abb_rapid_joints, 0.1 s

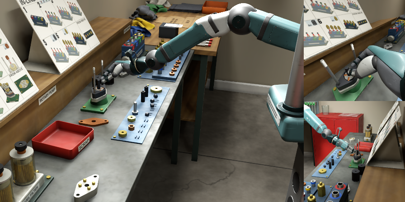R joints -68 69 60 -11 66, 344 789 906, -28 76 -59, 93 36 1, 2, tips 15 34 124, 15 60 126, 6 43 71. Torso joints 637. Base. Camera -1039 507 1472, 90 6 -42, 8 -100 3
MoveAbsJ [-67.7,68.9,59.7,-11.0,65.7], vmax, fine, tool0;
g_MoveTo 2.4;
Set_thumb [15.0,34.0,124.5];
Set_index [15.5,60.0,125.9];
Set_middle [6.3,42.8,71.4];
Set_torso [637.2];
Set_base [0.0,0.0,0.0];

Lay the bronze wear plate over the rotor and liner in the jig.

MoveAbsJ [-67.7,63.7,62.1,-8.2,65.7], vmax, fine, tool0;
g_MoveTo 2.2;
Set_thumb [15.0,33.8,124.5];
Set_index [15.7,59.2,126.0];
Set_middle [6.2,43.4,73.3];
